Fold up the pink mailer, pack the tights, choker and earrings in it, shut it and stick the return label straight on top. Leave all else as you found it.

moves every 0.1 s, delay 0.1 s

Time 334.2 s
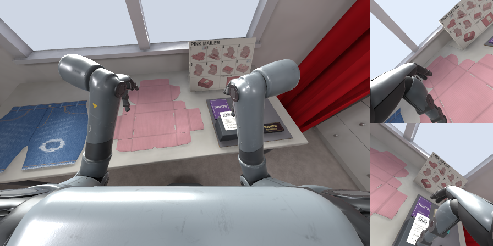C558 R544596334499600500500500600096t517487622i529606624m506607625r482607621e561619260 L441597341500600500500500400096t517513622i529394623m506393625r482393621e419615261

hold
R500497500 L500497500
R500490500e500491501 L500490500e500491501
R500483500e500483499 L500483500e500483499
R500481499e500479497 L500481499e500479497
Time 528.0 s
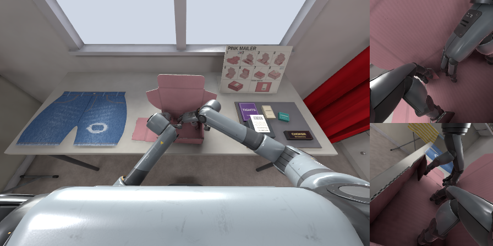C558 R502664344499600504402498520089t517494623i528598625m506600624r483599621e587604276 L474655342501600500506500400081t517503624i528404625m506408625r483408621e432622240

Lt500489501i500506501m500503500
Lt500477501i499513501m500506500
Rm500504501 Lt501470500i499517501m500508500
Lt501479499i499512500
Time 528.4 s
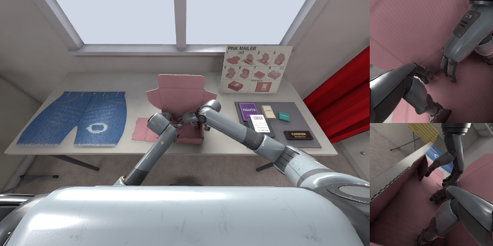C558 R502664344499600504402498520089t517494624i528598625m506600624r483599621e587604276 L475655342501600500505500400060t517488625i527413626m506412625r483408621e432622240

L500502502500500501500t501494499i500504500m500501500
Rt501508501 Lt500508500i501497500m500497500
Lt499514500i501493499m500495500
Lt499514500i501493499
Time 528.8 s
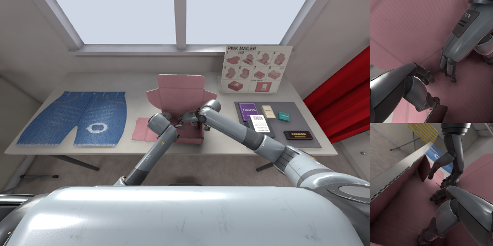C558 R502663344499600504402498520089t517494624i528598625m506600624r483599621e587604276 L475655342500600500505500400047t518480624i527418626m506413625r483408621e432622240

Lt500511500i501494499m500497500
L499501502t500508500m500498500
L494500502500500499500i500497500
Rt501509502 L488499503500500498500i500499500m500501500r500502500
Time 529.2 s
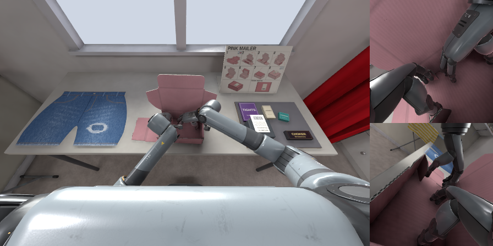C558 R502663344499600504402498520089t517494623i528598625m506600624r483599621e587604276 L474655342500600500505500400065t517492624i527412625m506409625r483408621e432622240

L484498503499500498500i500501500r500501500
Rm500503501 L479496503499500498500t500498500i500502500r500505500
L468491503500500497500t501488499i499507500m500503500
L456486503500501496500t501478498i499512500m500507500r500504500
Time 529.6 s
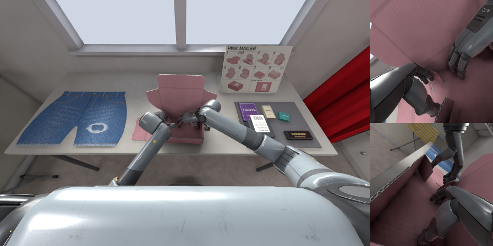C558 R502663344499600504402498520089t517494624i528598625m506600625r483599621e587604276 L466653342504600500505499400064t517492624i527413625m506411625r484411621e428622238

L450484503502507496500t501475496i499515499m500509499
L450483503504514497500t499510500i500496500m500501500
L458485503506520499500
Rm500503501 L466488503507525501500t499512501i500497500m500504500r501508500
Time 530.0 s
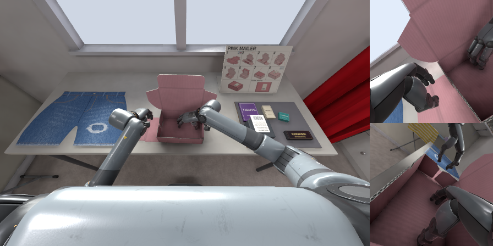C558 R502663344499600504402498520089t517494624i528598625m506600625r483599621e587604276 L446645342509600503490504401044t517480623i526421625m506417624r484414621e415617233

L471490503507527501500t500506500i500498500m500501500r500502500
L473490502507526501500t500504500i500497500m500498500r500498500
L477492502506523500500m500495500
L481494502505519500500
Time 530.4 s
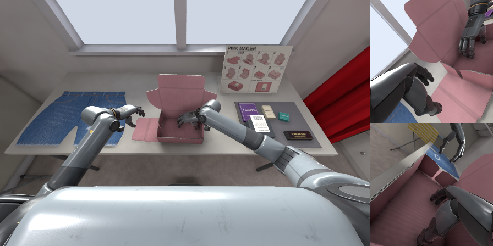C558 R502663344499600504402498520089t517494624i528598625m506600625r483599621e587604276 L433640343509599511453514413059t517491624i527416625m506416625r484415621e396606231

L488497503503511500500
L496500502501504500500
Rm500503501
Rt501509501 L500502502
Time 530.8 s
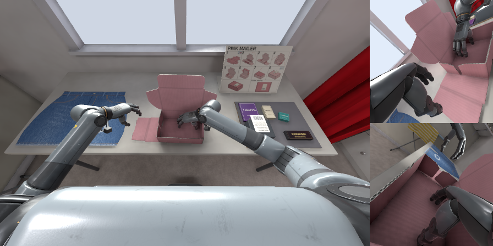C558 R502663344499600504402498520089t517494624i528598625m506600625r483599621e587604276 L429638343511598514441518422062t517492624i527414625m506414624r484414621e389599232

Rm500502501
hold
hold
L500502502
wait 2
Rt501510502 Lt500501500i500499500m500501500
Lt500505501i500495501m500511497r500505499
Lt500512500i501488500m500529484r502523491
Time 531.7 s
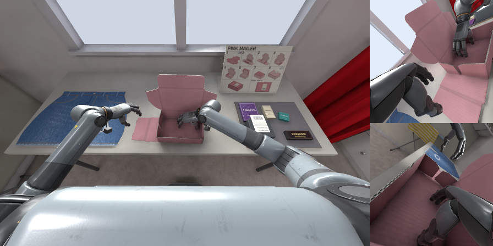C558 R502664344499600504402498520089t517494623i528598625m506600625r483599621e587604276 L429639343511598514441518421062t516492624i527414625m506414624r484414621e389599232

Lt500516499i501487500m500537466r503543469
Lt500515498i501486498m500528457r502538453
Rt501510502 Lt501509498m500513469r501520461
Rm500501501
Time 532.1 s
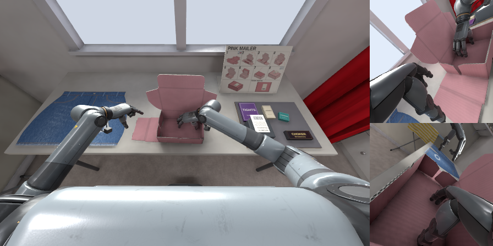C558 R502663344499600504402498520089t517494623i528598625m506600625r483599621e587604276 L429639343511598514441518421067t516509623i529398625m506453590r487456591e389599232

Lm500501495r500501493
Rt501511502 Lr500500495
Lr500499496
Lt500498501i500502501
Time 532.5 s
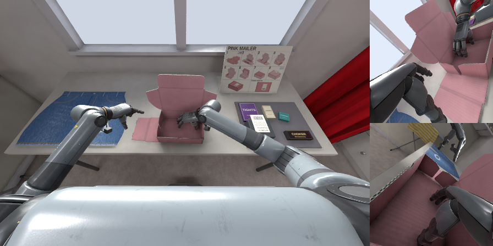C558 R502663344499600504402498520089t517494623i528598625m506600624r483599621e587604276 L429639343511598514441518421071t517512622i529395624m506456575r487461569e389599232

L499503503499502500500t500499501
L499506504499505500500i500501500
L498508504499507500500t500498501i500502501
L497508504500508500500t500495501i500503501
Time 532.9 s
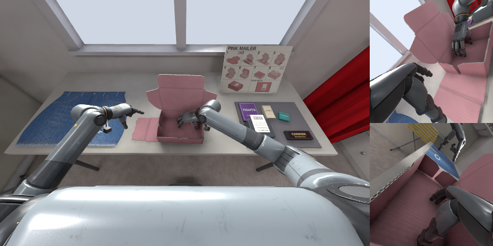C558 R502664344499600504402498520089t517494624i528598625m506600624r483599621e587604276 L429640343511599513438517423068t517511622i529397624m506456575r487460567e388599233

L497508505500509501500t500493502i500505502
L497509505499509501500t500497501i500502501
L497509505499509500500t500497500i500504500
Rm500500501 L497509504499509500500t500497500
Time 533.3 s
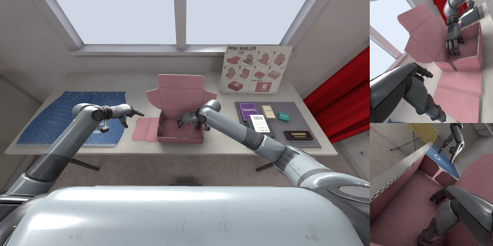C558 R502664344499600504402498520089t517494624i528598625m506600624r483599621e587604276 L428643344512599511428516432061t517506624i528401626m506456575r487460567e387597237

L497508504499508500500t499496499i500502499
L498509504499508501500t499496500i500503500
L498509505500509501500t500496500i500504500
L497509505500509500500t500496500i500505500
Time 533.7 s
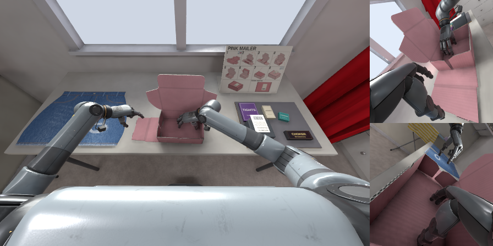C558 R502664344499600504402498520089t517494624i528598625m506600624r483599621e587604276 L427646345512599509420515442054t517501624i528404625m506456575r487460567e386596242

L497508505499509500500t500496498
L497508505499509501500t500496496i500504498
L497509504499509501500t500495494i500504496
L498509504499509500500t500496493i500505493
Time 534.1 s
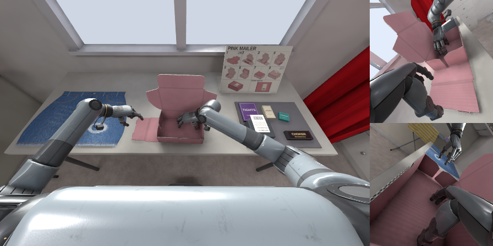C558 R502664344499600504402498520089t517494624i528598625m506600624r483599621e587604276 L426649346513599507412514454046t517496622i527410625m506456575r487460567e387596247

L498509505499509500500t500496493i500504493
Rm500500502 L497510505500509501500t500496494i500504493
L497511504500508501500t500496494i500504493
L498512504499508500500t500497500i500503500
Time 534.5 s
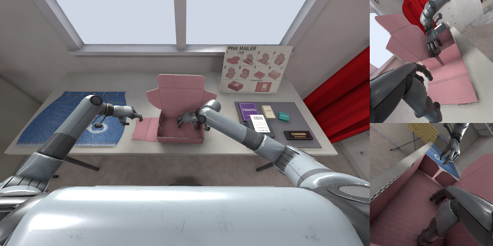C558 R502664344499600504402498520089t517494624i528598625m506600624r483599621e587604276 L425653347513599505407513467036t517490613i527417616m506456575r487460567e388596253

L498517504499508500500t500500499i500500499
L498522504499507501500t500499499i500502499
L499522503500504500500t500493498i499508497m500500498r500500498
Rm500500501 L500520502500502500500t501486497i499514496m500500497r500500497
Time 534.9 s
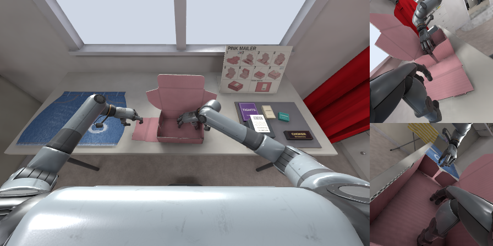C558 R502663344499600505402498520089t517494624i528598625m506599625r483599621e587604276 L424659348512599502403513478033t517487611i527420613m506456575r487460567e390597258

L499514502t500499498i500500497m500500501r500500501
Li500497498r500500502
Li500493499
hold
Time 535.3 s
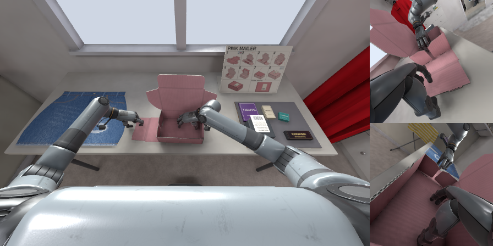C558 R502663344499600504402498520089t517494624i528598625m506599625r483599621e587604276 L424665348513599502403513480024t518482608i527425609m506457575r487460566e392599260

hold
L500502502
L500503502
L500505502
Rm500499501 L500506502
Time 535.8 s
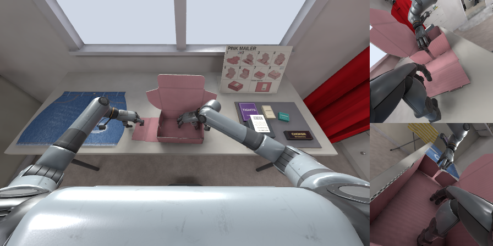C558 R502663344499600504402498520089t517494624i528598625m506599625r483599621e587604276 L424665348512599503403513480028t517484608i527422609m506456575r487460567e392599260

L500507502
L499508502
L500508502
L500501502
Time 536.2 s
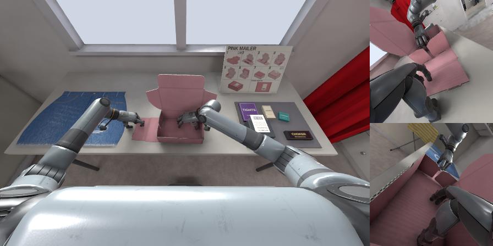C558 R502664344499600504402498520089t517494624i528598625m506599624r483599621e587604276 L424667348512599503403513479028t518484608i527422609m506456575r487460567e393600260

Lt499501500
hold
hold
hold
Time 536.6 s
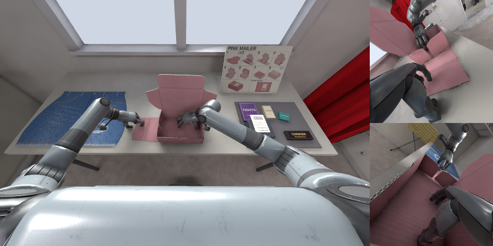C558 R502664344499600504402498520089t517494623i528598625m506599624r483599621e587604276 L424667348512599502403513480029t517485608i527422609m506456575r487460567e393600260

hold
L501502501
L503502501
L504503502
L505503502
L506502501
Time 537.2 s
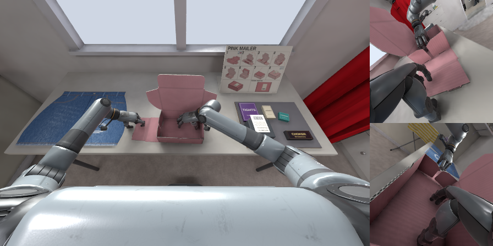C558 R502664344499600504402498520089t517494623i528598625m506599624r483599621e587604276 L425667348512599503403513480029t517485608i527422609m506456575r487460567e393600260

L506502501
L506502502
L506502502
Rm500499502 L505502502
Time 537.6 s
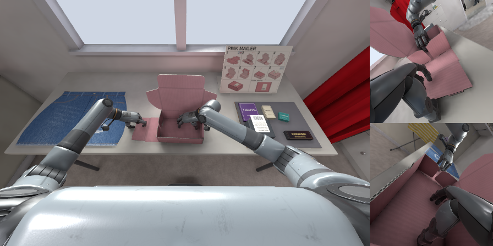C558 R502664344499600504402498520089t517494623i528598625m506599624r483599621e587604276 L427667348512599502403513480029t517485608i527422609m506456575r487460567e394600260

L506502502t501500500
Rt500512502 L499502502
hold
Lt501499500
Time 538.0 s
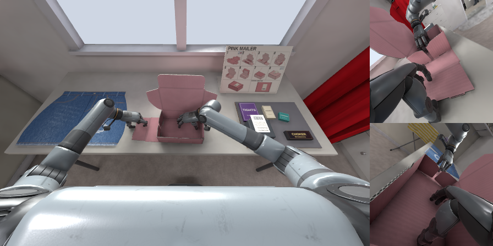C558 R502663344499600505402498520089t517494623i528598625m506599625r483599621e588604276 L428667348512599503403512480030t517486608i527422609m506456575r487460567e394600260

Lt501499500
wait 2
Rt501511502 L505503501t500499500
L509503500
Rm500500501 L510503500
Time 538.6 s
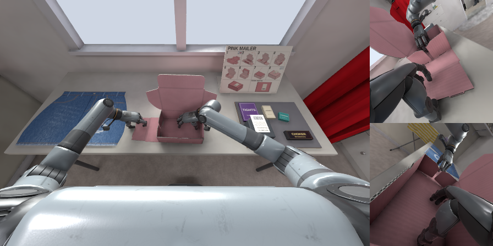C558 R502663344499600505402498520088t517494624i528598625m506599625r483599621e587604276 L428667348512599503403512480029t517485608i527422609m506456575r487460567e394600260

hold
L507501501t502497499
L507498501t502496498
R503515499 L507494501500500498500t503495498
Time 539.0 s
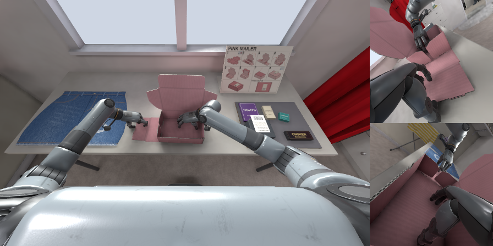C558 R502664344499600505402498520089t517493623i528598625m506598625r483599621e588604276 L429666347511599503403512480031t516487609i527422609m506456575r487460567e394600260

L508489501500500497500t502498499
Rm500501501 L509486501500499496500t502495499i500503499m500500499r500500499
L510485501500499496500t502491499i500507499m500500497r500500497
Rm500501501 L511485501500500496500t502486498i499509498
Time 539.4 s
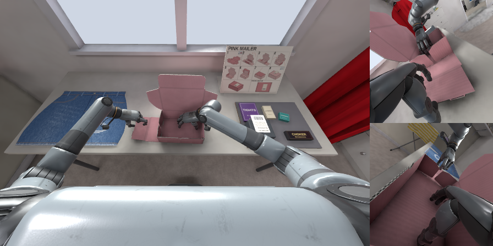C558 R502664344499600505402498520089t517494624i528598625m506599624r483599621e588604276 L430662347514599503403514480032t515489610i527423609m506456575r487460567e393600258

R502515499m500501501 L511486500500500496500t503487498m500500497r500500497
Rm500501501 L512488500500500496500t503486497i500504498m500500497r500500497
L514489501500500496500t503488498i500501500m500500497r500500497
L515490501t503488498i500501500m500500497r500500497
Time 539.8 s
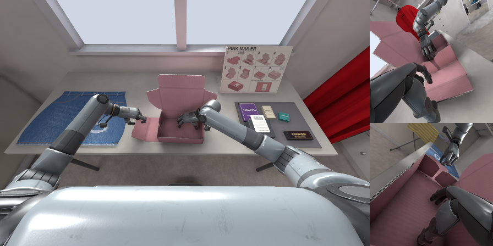C558 R502664344499600505402498520088t517494624i528599625m506599624r483599621e588604276 L432655347518598504404519480026t515486609i526432606m506456571r487459563e392599257

L514492501t502493500i500499501m500500497r500500497
L513495501t501493500i500501500m500500497
L512497501t501496500i500499500m500500497r500499497
L510500501t501496500i500501499m500500497
